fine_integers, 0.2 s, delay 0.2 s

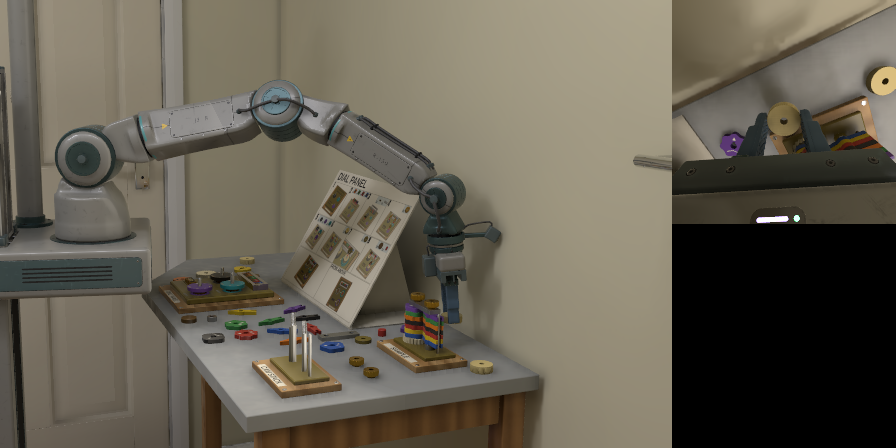R 714 -269 62, 10 -2 -99, -14 -99 0, 38. Base. Camera 173 -1785 513, 20 96 -18, 98 -20 1
71381,-26908,6239,31191,-2264,1643,3772,0,0,0

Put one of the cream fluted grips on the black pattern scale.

65595,-23143,14631,31197,-2259,1575,121,2,0,1
